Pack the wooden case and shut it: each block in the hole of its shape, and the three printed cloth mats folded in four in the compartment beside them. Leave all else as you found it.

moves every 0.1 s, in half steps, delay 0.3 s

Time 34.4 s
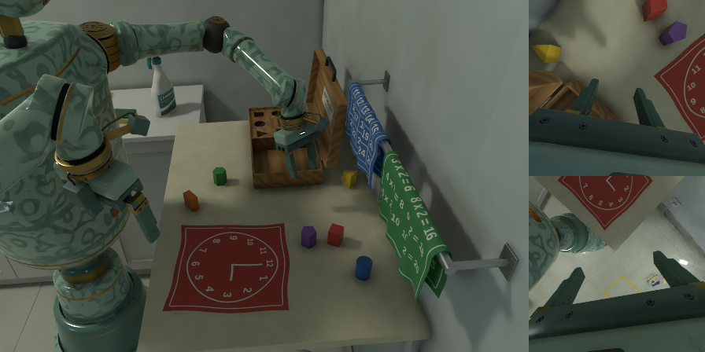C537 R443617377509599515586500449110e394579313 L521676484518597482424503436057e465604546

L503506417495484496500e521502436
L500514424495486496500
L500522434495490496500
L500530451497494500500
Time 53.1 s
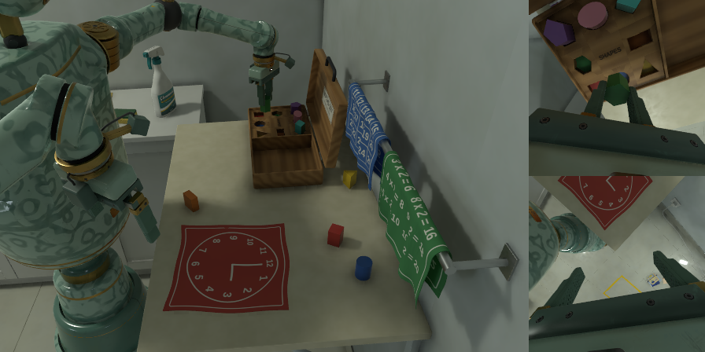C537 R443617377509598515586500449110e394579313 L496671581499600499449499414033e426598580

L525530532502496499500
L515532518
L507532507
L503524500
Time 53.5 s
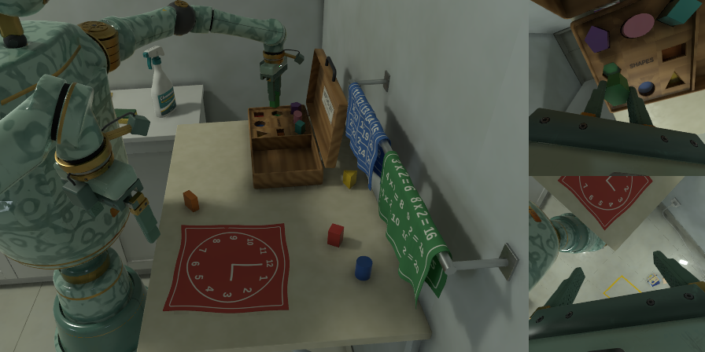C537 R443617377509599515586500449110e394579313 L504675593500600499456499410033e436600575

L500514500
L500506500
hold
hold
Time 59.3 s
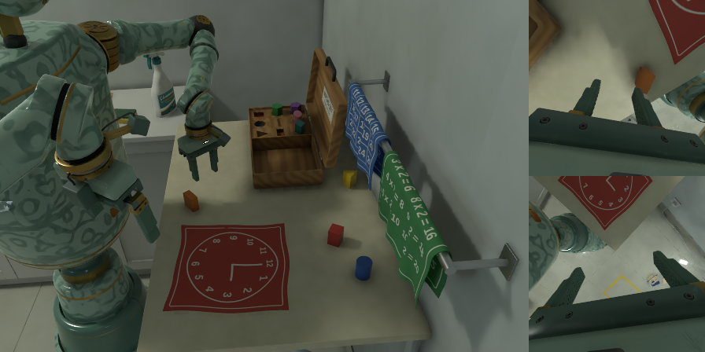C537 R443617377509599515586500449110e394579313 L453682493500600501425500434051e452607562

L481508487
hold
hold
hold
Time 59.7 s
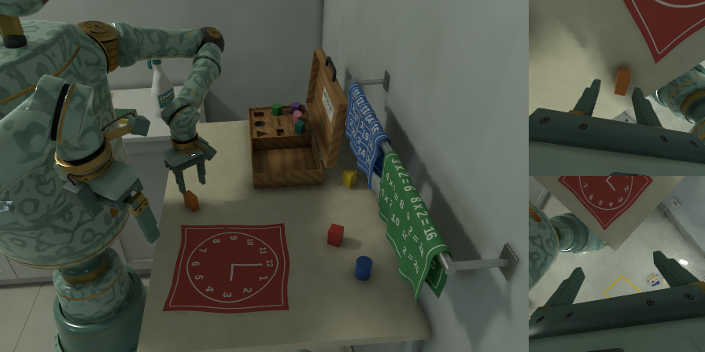C537 R443617377509599515586500449110e394579313 L446686485500600501424500435051e458612554

hold
L500506500
L499512498
L497518500
L496524501
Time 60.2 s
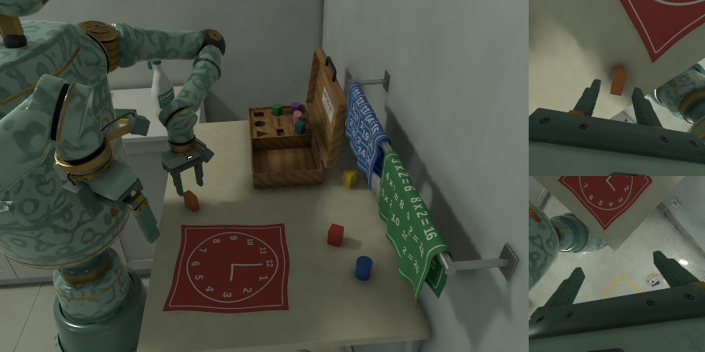C537 R443617377509599515586500449110e394579313 L445686485500600500424500435051e459613553

L496526501
L497524500
L499520498
L499514498
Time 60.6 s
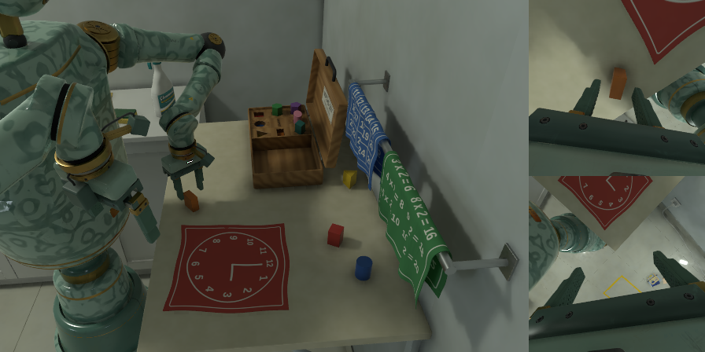C537 R443617377509599515586500449110e394579313 L444690485500600501424500435051e458616552

L500506500
hold
hold
hold
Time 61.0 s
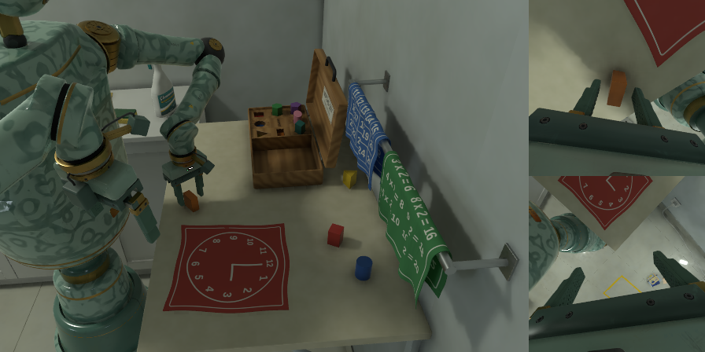C537 R443617377509599515586500449110e394579313 L444695484500600501424500435051e458619551

L498500501500500500494
hold
L498500501500500500494
L500498500
L500498500500500500494
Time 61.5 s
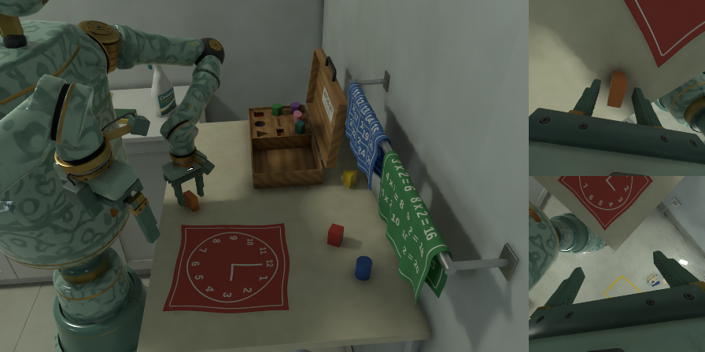C537 R443617377509598515586500449110e394579313 L444695485500600500424500435046e457619552

hold
L499500498500500500494
hold
L500500500500500500494
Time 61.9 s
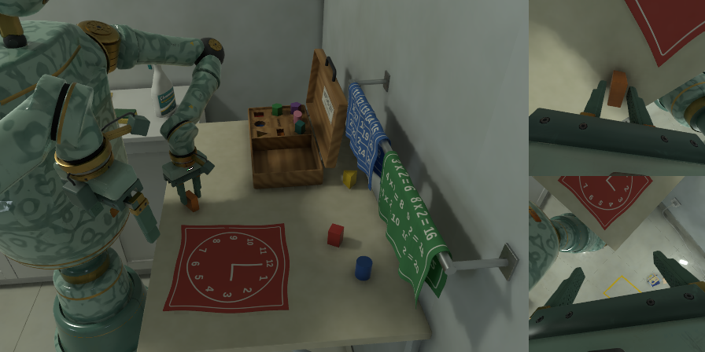C537 R443617377509599515586500449110e394579313 L444695485500600501424500435034e457619552

hold
L498500501499500498494
hold
hold
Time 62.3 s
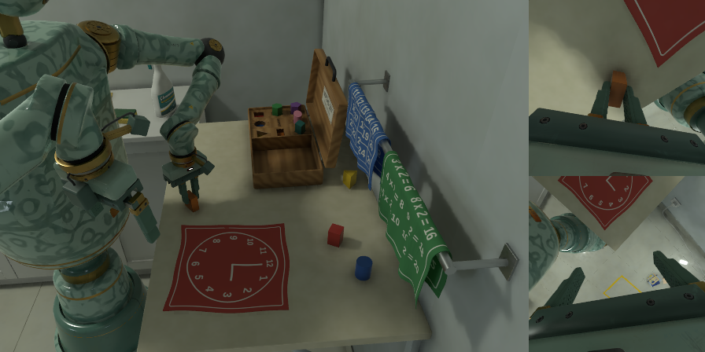C537 R443617377509599515586500449110e394579313 L444695484500600501424500435022e457619551

hold
L500500500501500502494
hold
hold
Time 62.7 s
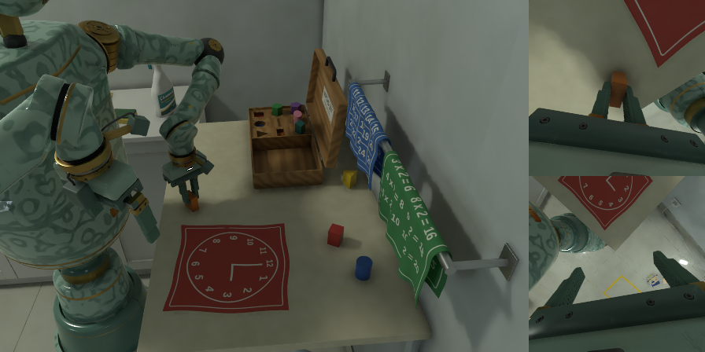C537 R443617377509598515586500449110e394579313 L444695484501600500424500435020e457619552

L500492500
L502482503
L508472511
L515466521
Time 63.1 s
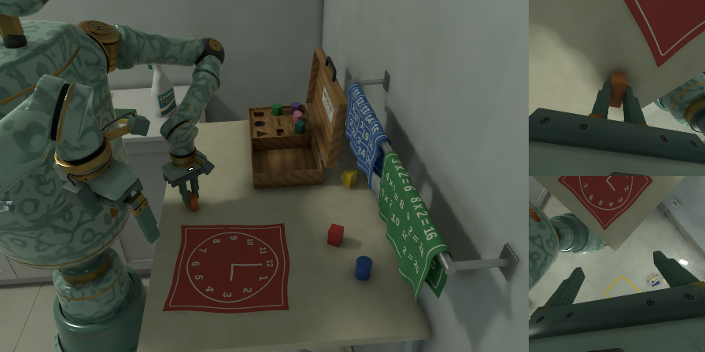C537 R443617377509599515586500449110e394579313 L444695484500600501424500435020e457619551

L526460533
L535458546500500500500
L545460557
L551462562
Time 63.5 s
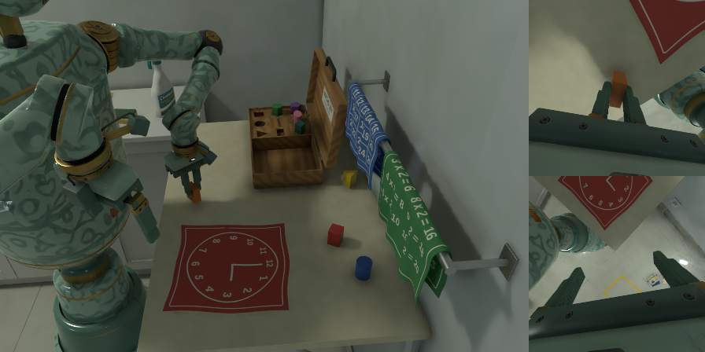C537 R443617377509598515586500449110e394579313 L447688488500600500424500435020e456614555

L552464564500502500500
L553468565500504500500
L553476565502510499500
L554482567502516499500
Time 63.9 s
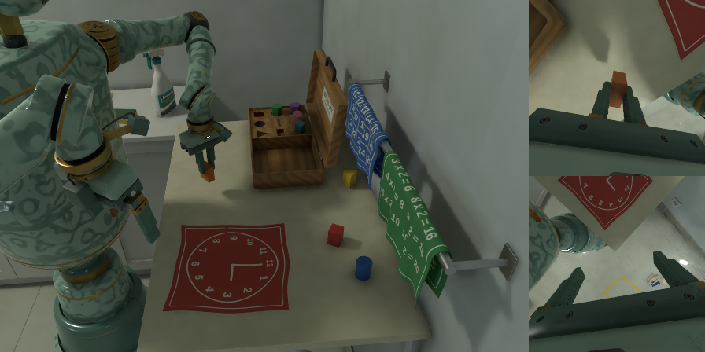C537 R443617377509598515586500449110e394579313 L457680500500600500424500435020e447605567

L556486569500520500500
L556492569500524500500
L557494570502526499500
L557494570502526499500
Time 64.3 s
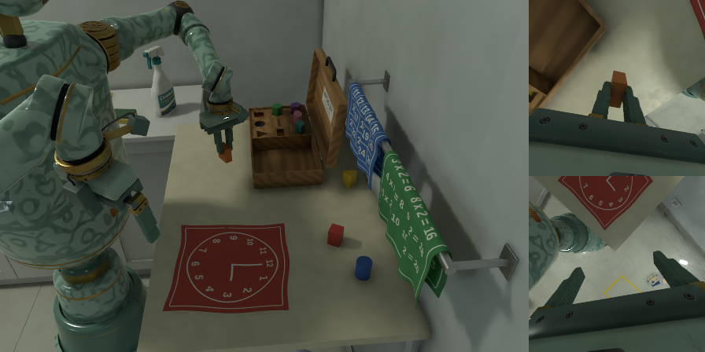C537 R443617377509598515586500449110e394579313 L468675515500600500418500443020e436600575

L557494570502526499500
L557494570502526499500
L557494570500526497500
L556494569500526497500
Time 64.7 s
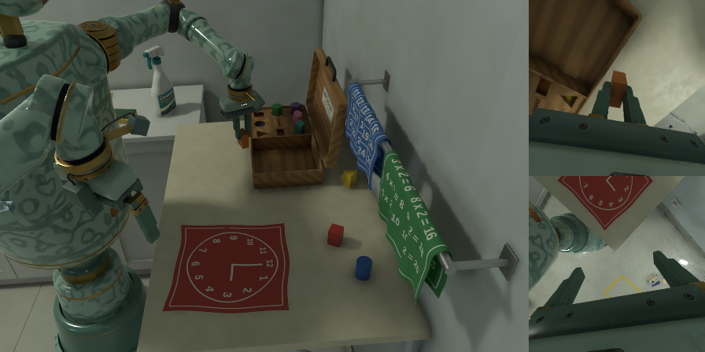C537 R443617377509598515586500449110e394579313 L481673531499600500409499459020e431599578

L557494567502526499500
L556496566502524499500
L553502561502520499500e524498488
L548510552502516499500
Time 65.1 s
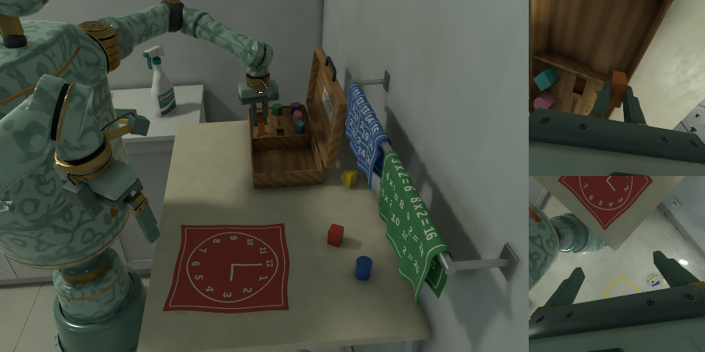C537 R443617377509598515586500449110e394579313 L493672547500600500402500478020e431598578

L540520540500510497500
L528530526500506497500
L518532515
L509530506
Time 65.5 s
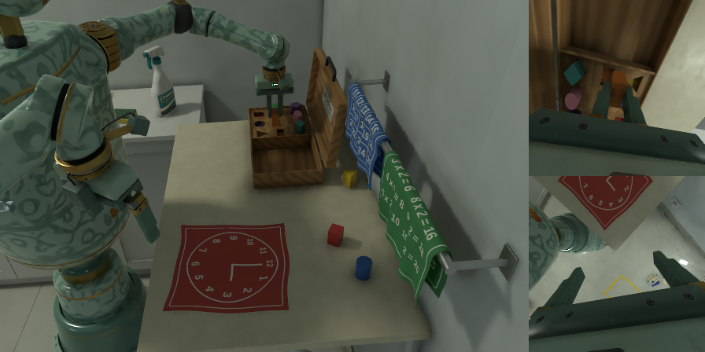C537 R443617377509598515586500449110e394579313 L504674560500600500400500492020e436599575

L504522502500500500500
L500514500
hold
hold
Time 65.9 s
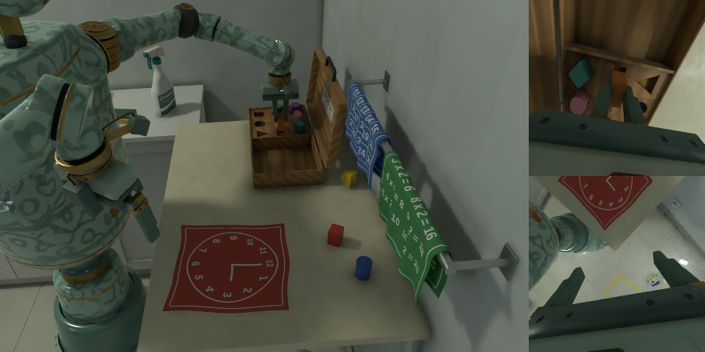C537 R443617377509599515586500449110e394579313 L508680563501600501400501493020e440601572

hold
L500500500
hold
L499500498
L498502497
L498504497
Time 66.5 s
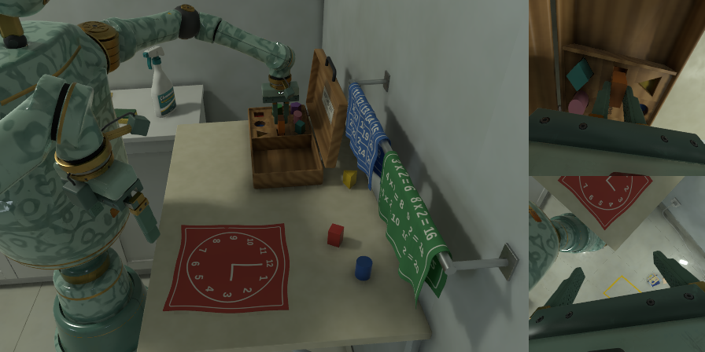C537 R443617377509599515586500449110e394579313 L508682563500600501400500493020e441602572

L498506497
L498510497
L498512497
L499514498
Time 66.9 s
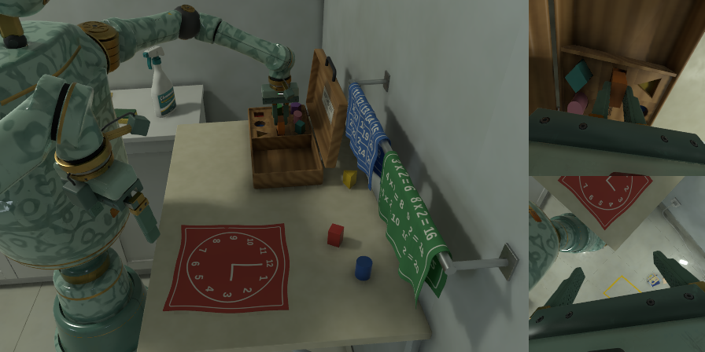C537 R443617377509599515586500449110e394579313 L507683562501600501400501493020e441602572

L500514500
L500510500
L500508500
hold
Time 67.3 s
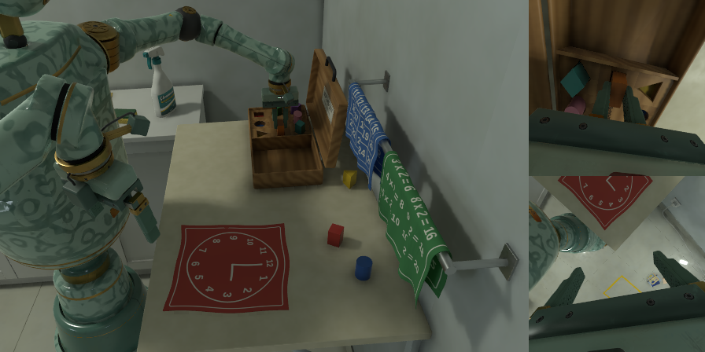C537 R443617377509599515586500449110e394579313 L507686562500600501400500493020e441603571

L498500501
hold
hold
L498500501501500502510
L498500501501500502509
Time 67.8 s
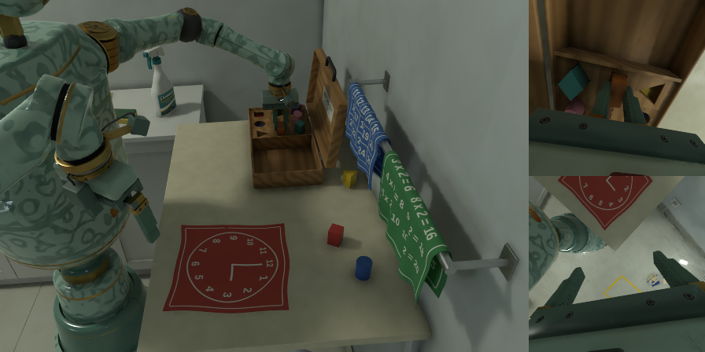C537 R443617377509598515586500449110e394579313 L507687562501600501400501493020e442604571

hold
hold
hold
hold
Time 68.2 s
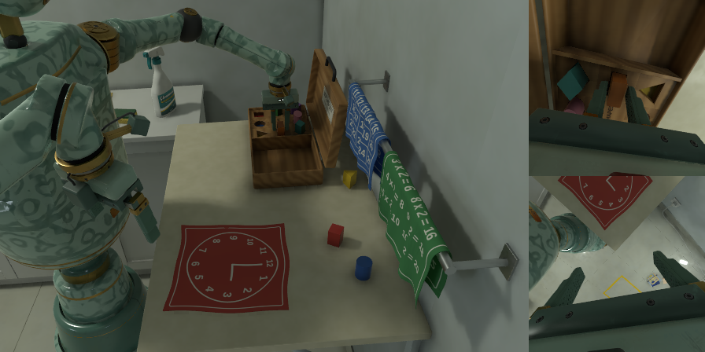C537 R443617377509599515586500449110e394579313 L507687562500600501400500493029e442604571

L500492500
L499484498
L498474494
L498464490
L496458476
L495458457499498498500
L497464441498492497500
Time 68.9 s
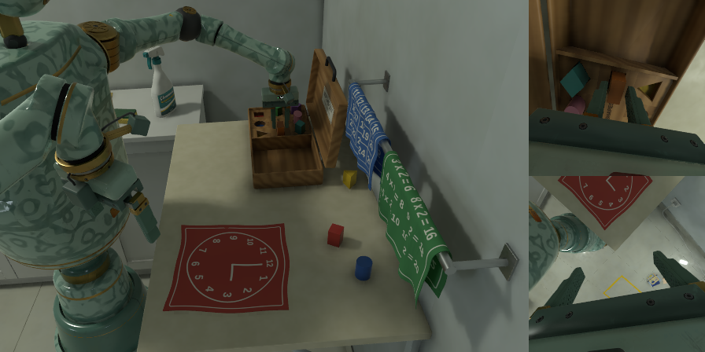C537 R443617377509599515586500449110e394579313 L507684561500600501400500493029e441603572

L503474427496488498504
L513488418493482497500e523494484
L521496412489478495507e533496477
L526500411489476495500
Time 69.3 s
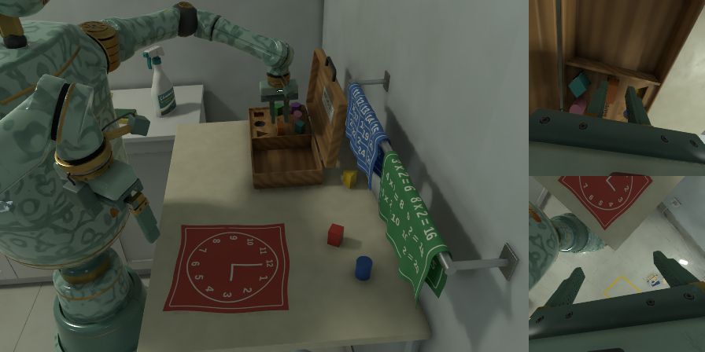C537 R443617377509599515586500449110e394579313 L507676553502600500400502491029e440600573

L526502411489474495503
L528504412490472492500
L528504412490472492503
L528502412488474494500
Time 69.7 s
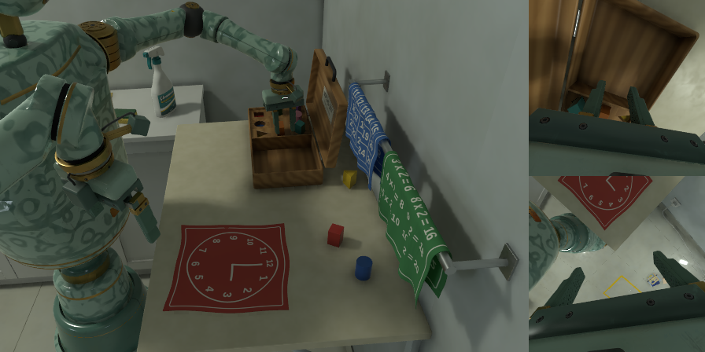C537 R443617377509599515586500449110e394579313 L511674534505600495403504475036e446600568

L527502413488474494503
L527502413490474492500
L527502413490474492500
L528502412490474492500e534502451
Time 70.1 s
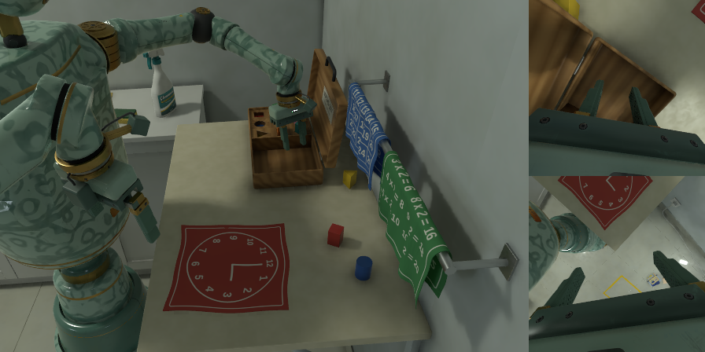C537 R443617377509599515586500449110e394579313 L518675514512599489411505455042e455602560

L529502413490474492505e533500450
L528500414490474492500
L528502414488472494503
L527502413488472494500
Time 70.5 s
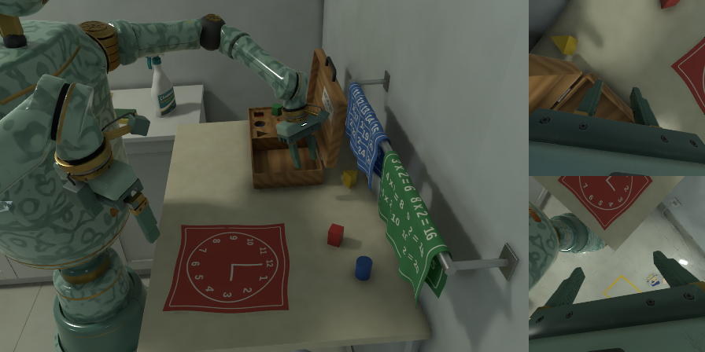C537 R443617377509599515586500449110e394579313 L524676495520597485422506438045e462603550

L528504414490474492503
L528504414490474492500
L526506418490476492500
L523514428493482493500
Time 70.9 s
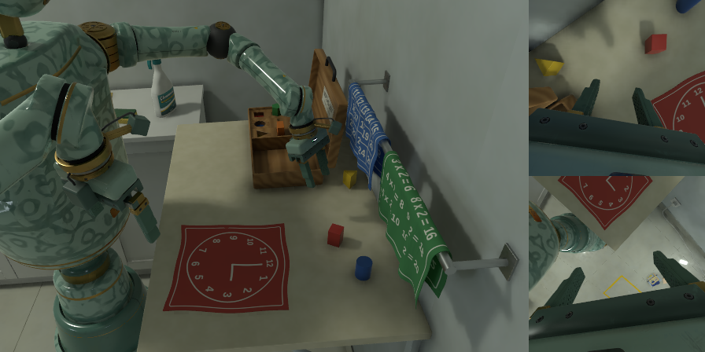C537 R443617377509599515586500449110e394579313 L531677476528594482437504422053e469605537

L520524437495486496500
L514530451496492498500
L509530464499496498500
L506524477
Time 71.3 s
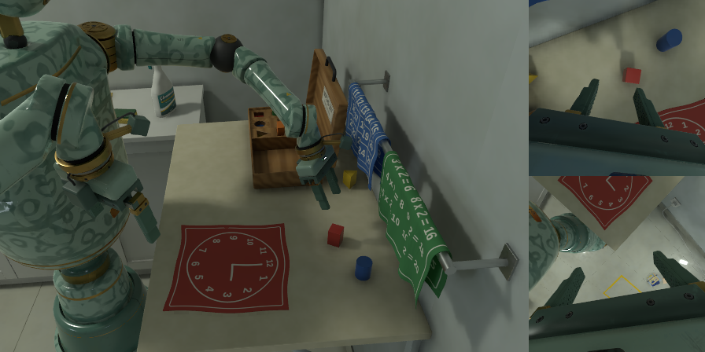C537 R443617377509599515586500449110e394579313 L537679458536591481452501413056e474608522

L502516486
L501508494
L500502500
hold
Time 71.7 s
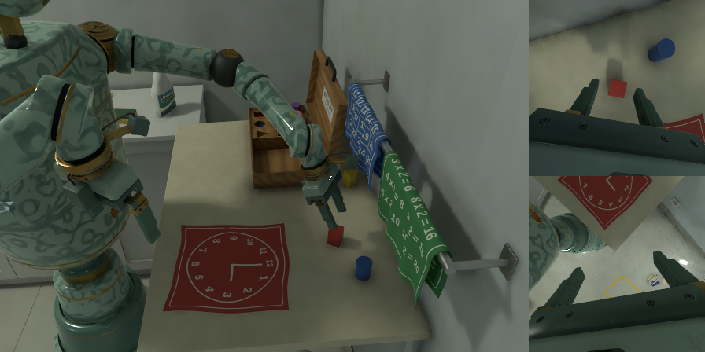C537 R443617377509599515586500449110e394579313 L540685449537591481455500410056e474613511

hold
L500504500
L500512500
L500518500
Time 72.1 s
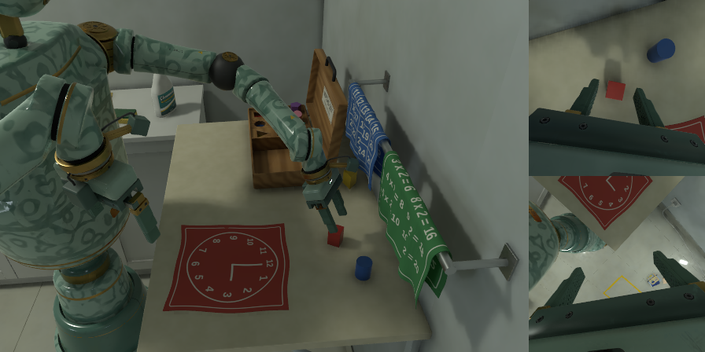C537 R443617377509599515586500449110e394579313 L540686449538591481455500411056e474614510

L497522500
L497526500e496508491
L498526501
L500520500
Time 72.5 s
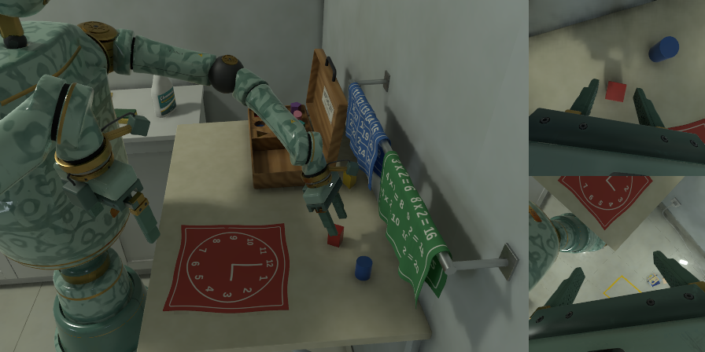C537 R443617377509599515586500449110e394579313 L540689448537591481455500411056e474615509

L500514500
hold
L498500501
hold
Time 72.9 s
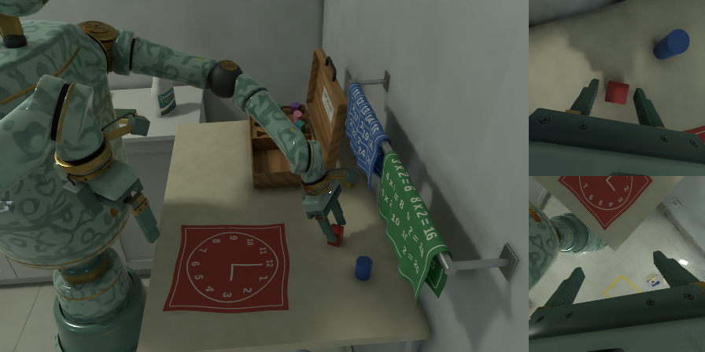C537 R443617377509599515586500449110e394579313 L540694448537591481455500411056e473617507

hold
L500500500500500500494
hold
hold
L498498501500500500494
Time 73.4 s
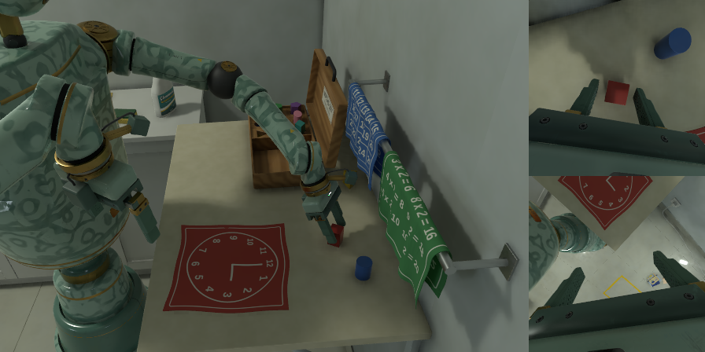C537 R443617377509598515586500449110e394579313 L540695448538591481455500411056e473618507

hold
L500498500500500500494
hold
L498500501500500500494
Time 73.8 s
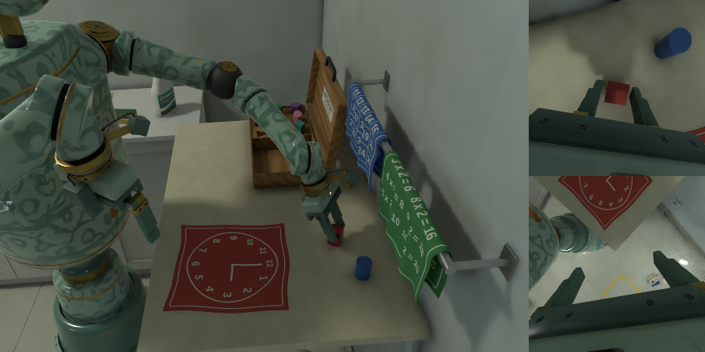C537 R443617377509598515586500449110e394579313 L540695448537591481455500411044e473618507

L498500501
L498498501499500498494
L500498500
L500498500500500500500
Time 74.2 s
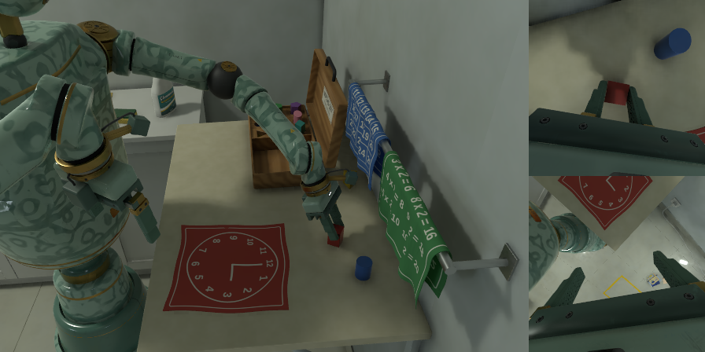C537 R443617377509598515586500449110e394579313 L540695448537591481455500411032e473618507

hold
L500500500500500500494
hold
hold
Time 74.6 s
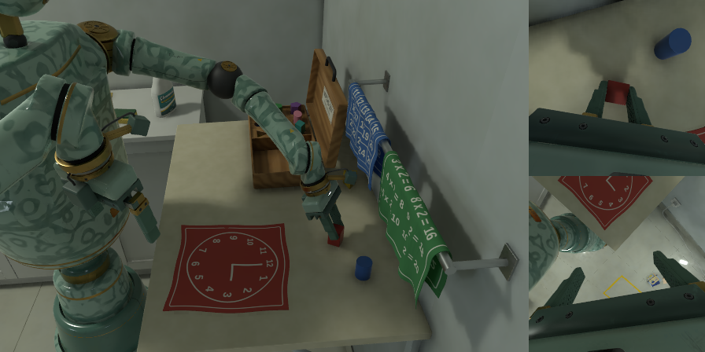C537 R443617377509599515586500449110e394579313 L540695448538591481455500411030e473618507

L498492501
L498482504
L497470510
L494460519
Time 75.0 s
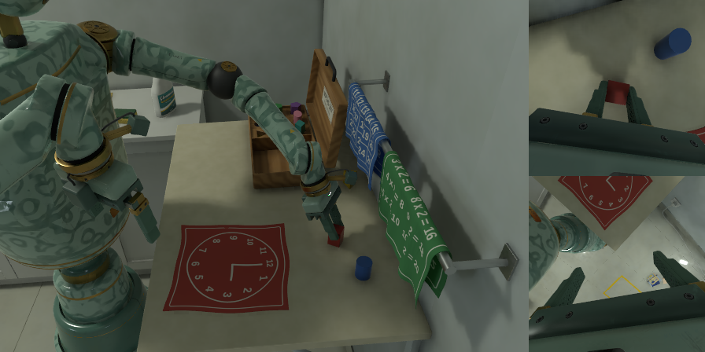C537 R443617377509599515586500449110e394579313 L540695448538591481455500411030e473618507

L490450534
L483446546
L480444558
L477448565
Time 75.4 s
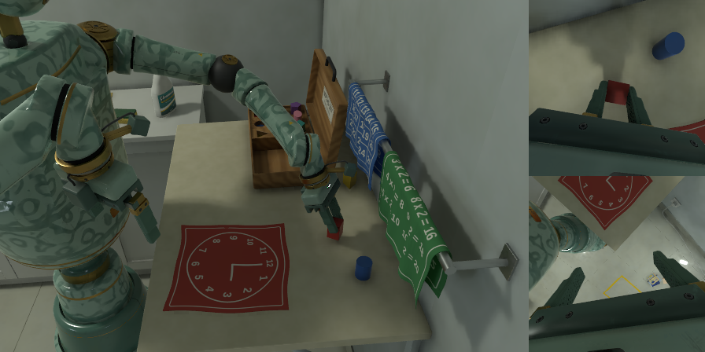C537 R443617377509598515586500449110e394579313 L539689451538591481455500411030e474614512

L475458569501498502500e486464574
L475468572501496502500
L474480577501494502500
L473490583500490500500
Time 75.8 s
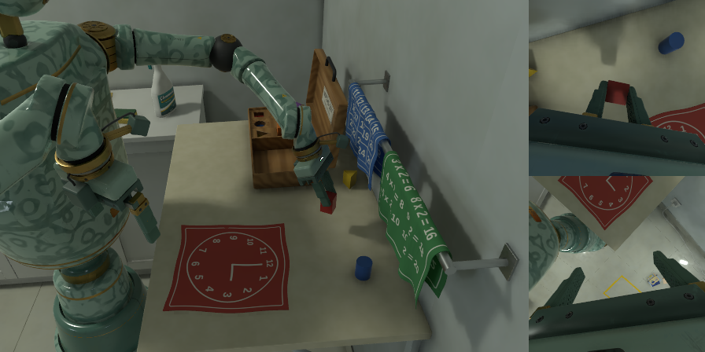C537 R443617377509598515586500449110e394579313 L535677462538590481455500411030e472607528

L472496586500490500500
L471498584501490502500
L471500584501490502500
L472500586500488500500
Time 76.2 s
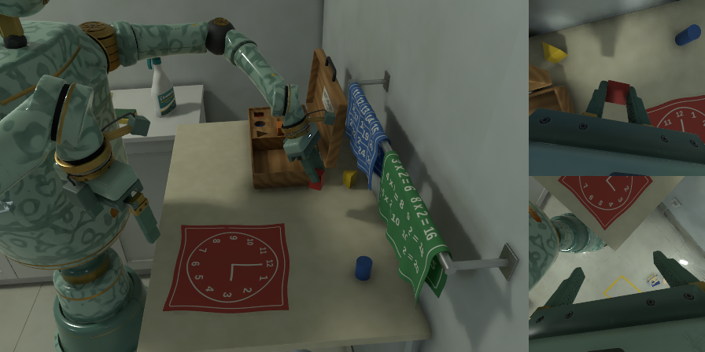C537 R443617377509598515586500449110e394579313 L529672479539590483460500408030e467602544

L471500584500488500500
L471498584500490500500
L471498584500490500500
L471498584501488502500
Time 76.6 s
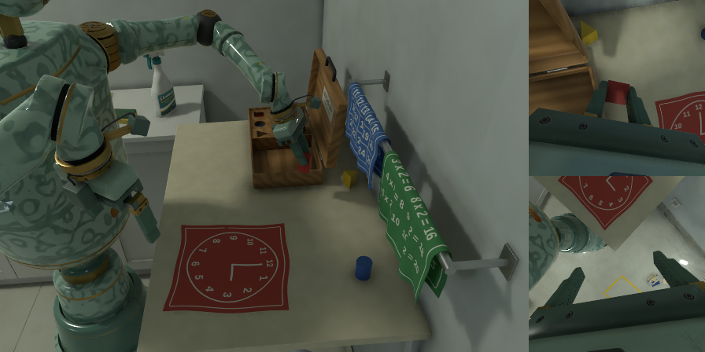C537 R443617377509598515586500449110e394579313 L523672498540591486468500405030e457602558

L471500584501488502500
L471500584500490500500
L471498584500490500500
L471498584500488500500
